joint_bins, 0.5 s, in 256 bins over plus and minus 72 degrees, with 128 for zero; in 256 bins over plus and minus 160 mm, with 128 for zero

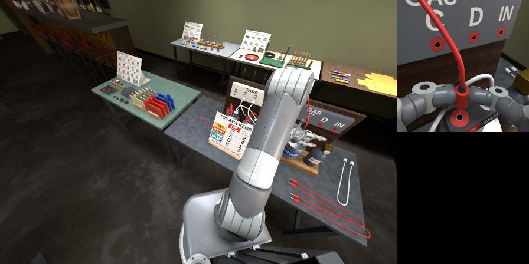R joints 33 41 -19 120 45 -56 105, 414 -607 1033, 23 -93 -30, -97 -25 2, 11, tips 0 -19 157, 30 108 170, 0 15 159, -30 100 174. Torso joints 805. Base. Camera 15 142 1669, 62 -12 -77, -19 -98 0

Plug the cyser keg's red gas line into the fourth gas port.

128 133 129 127 130 126 131 0 128 128 127 128 128 128 128 127 128 128 126 128 128 128 128 128
